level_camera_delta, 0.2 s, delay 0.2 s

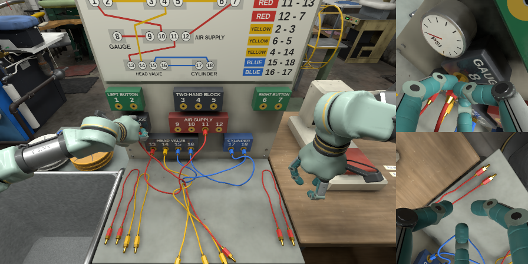R 291 433 295, 13 99 5, -93 14 -34, 27, tips 0 -21 147, 19 10 147, -19 11 147. L -211 439 529, 9 59 80, 10 -81 58, 4, tips 0 -4 137, 8 -10 145, -13 -3 146. Base. Head 0 40. Camera 1533, 0 65 76, 100 0 0

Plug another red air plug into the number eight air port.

R500500499500500500499t500500499i500500500m499501500 L496495506500503500519t500493495i472521474m533514473 B500500500
